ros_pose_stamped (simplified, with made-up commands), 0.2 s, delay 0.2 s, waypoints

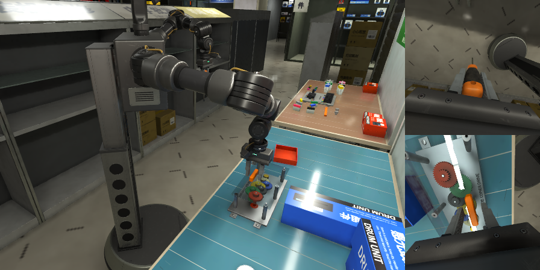R 448 -374 87, 0 0 -100, -75 67 0, 40. L 400 379 291, 0 0 -100, -69 -72 0, 33. Base. Camera 83 -1112 661, 18 87 -45, 98 -20 2
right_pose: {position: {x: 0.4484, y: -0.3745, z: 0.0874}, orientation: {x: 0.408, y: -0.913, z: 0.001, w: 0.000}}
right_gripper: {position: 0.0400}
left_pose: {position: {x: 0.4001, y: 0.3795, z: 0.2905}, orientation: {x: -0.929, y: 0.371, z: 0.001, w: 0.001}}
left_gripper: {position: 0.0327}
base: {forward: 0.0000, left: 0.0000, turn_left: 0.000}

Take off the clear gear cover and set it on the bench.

right_pose: {position: {x: 0.4487, y: -0.3744, z: 0.0873}, orientation: {x: 0.408, y: -0.913, z: 0.002, w: -0.003}}
right_gripper: {position: 0.0000}
left_pose: {position: {x: 0.4004, y: 0.3795, z: 0.2908}, orientation: {x: -0.928, y: 0.373, z: 0.002, w: 0.000}}
left_gripper: {position: 0.0013}
base: {forward: 0.0000, left: 0.0000, turn_left: 0.001}
